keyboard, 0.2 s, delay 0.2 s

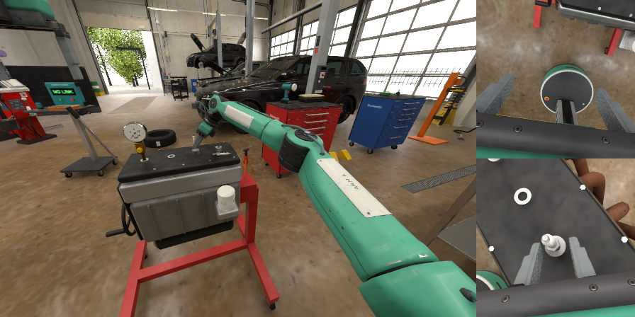R -190 286 680, -57 82 6, 11 0 99, 37. L -401 0 363, 0 100 0, 95 0 32, 110. Camera 336, 0 47 88, 100 0 0

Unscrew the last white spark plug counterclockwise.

R> a3 s4 e20
